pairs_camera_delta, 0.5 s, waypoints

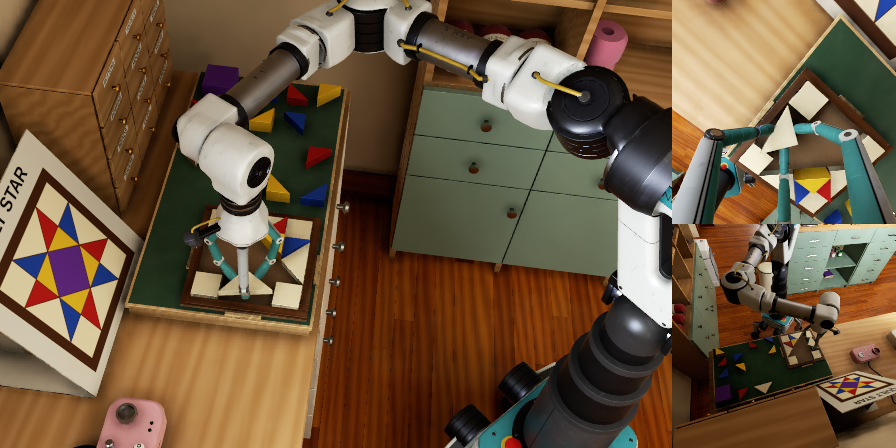R -148 93 1307, -6 62 79, -7 -79 61, 33, tips 0 -23 199, 20 12 199, -20 12 199. Base. Camera 1165, 6 -61 -79

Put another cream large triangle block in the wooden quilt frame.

position x=-1 y=+9 z=+8 rotation rx=-0.2 ry=+2.0 rz=+2.3 grip=-15 thumb thumb_x=+0 thumb_y=+8 thumb_z=-2 index index_x=-9 index_y=-7 index_z=-3 middle middle_x=+10 middle_y=-7 middle_z=-3 | base forward=+0 left=+0 turn_left=+0.0
